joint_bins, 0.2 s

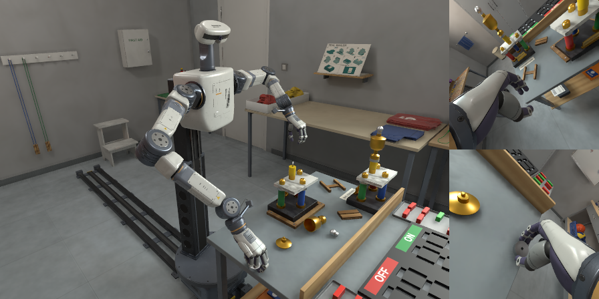R joints 57 67 -99 86 27 -26 75, 528 -445 15, 0 0 -100, 99 -15 0, 34, tips 15 21 125, 24 70 126, 6 71 125, -10 40 66, -21 39 60. L joints 63 89 -88 136 41 -45 51, 402 300 202, 0 0 -100, -97 26 0, 35, tips 15 -22 124, 24 -72 125, 6 -72 126, -10 -40 66, -21 -39 60. Torso joints 807. Base. Camera 870 -1145 775, -50 78 -38, 85 53 -3

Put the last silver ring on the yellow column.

128 128 128 128 128 128 128 53 128 124 128 128 131 128 128 127 128 128 128 128 128 128 128 128 128 128 128 128 128 128 93 128 128 128 128 128 128 128 128 128 128 128 128 128 128 128 128 128 128 128
